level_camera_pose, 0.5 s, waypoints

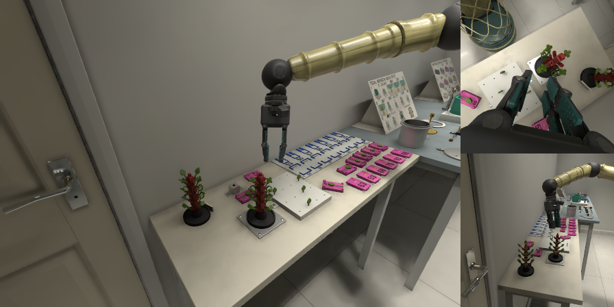R 109 313 578, -8 94 -33, -98 0 21, 30. Camera 506, -3 46 89, 100 7 0
R527578395492594467402500521030

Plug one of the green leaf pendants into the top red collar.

R531600401519594472416501446030
